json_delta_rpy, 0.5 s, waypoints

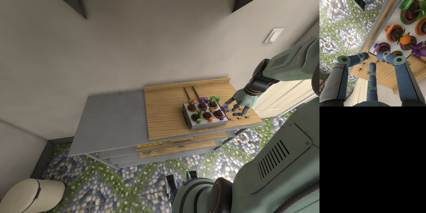R 319 -253 189, 1 -1 -100, 100 1 1, 23, tips 0 -20 146, 16 9 146, -17 9 146. Base. Camera 48 198 668, 60 -10 -79, -16 -99 0

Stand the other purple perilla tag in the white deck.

{"arm": {"position": {"x": -5.8, "y": -1.0, "z": 8.9}, "rotation": {"roll": 0.1, "pitch": 0.2, "yaw": 2.5}, "grip": 0.22, "thumb": {"thumb_x": 0.0, "thumb_y": -6.0, "thumb_z": 0.0}, "index": {"index_x": 6.2, "index_y": 4.2, "index_z": 0.3}, "middle": {"middle_x": -6.2, "middle_y": 4.1, "middle_z": -0.1}}, "base": {"forward": 0.0, "left": -0.1, "turn_left": 0.0}}
